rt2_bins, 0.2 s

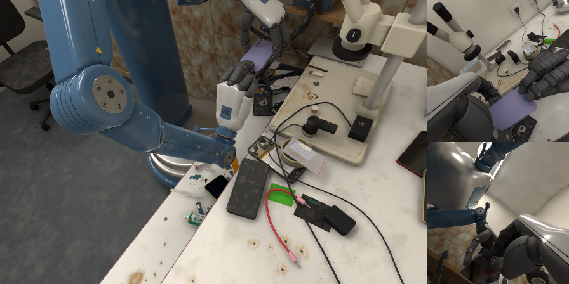R 417 -100 254, -1 99 13, -4 -13 99, 0, tips 21 54 176, 34 76 178, 9 74 178, -14 60 80, -31 59 73. L 416 -4 256, 0 0 -100, -100 0 0, 70, tips 22 -20 177, 33 -112 178, 9 -111 178, -14 -61 79, -31 -60 72. Camera 739 -696 797, -38 46 -80, 83 54 -9

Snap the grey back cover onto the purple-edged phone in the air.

0 128 128 128 128 128 128 253 128 126 128 128 130 128 128 129 128 128 128 128 128 128 128 128 128 128 128 128 128 152 128 128 128 128 128 128 128 128 128 128 128 128 128 128 128
